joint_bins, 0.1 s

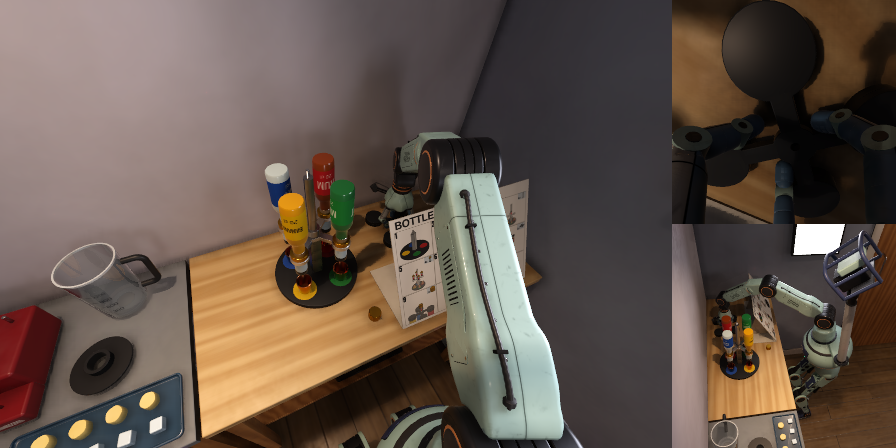R joints 24 55 66 4 52 59, 567 -259 22, 0 0 -100, 10 -99 0, 50, tips 0 -29 147, 31 18 146, -30 17 146. Torso joints 282. Base. Camera 45 179 712, 63 -26 -73, -39 -92 0

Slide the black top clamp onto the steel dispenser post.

128 128 128 128 128 128 85 128 129 128 128 128 128 128 128 128 128 128 128 128
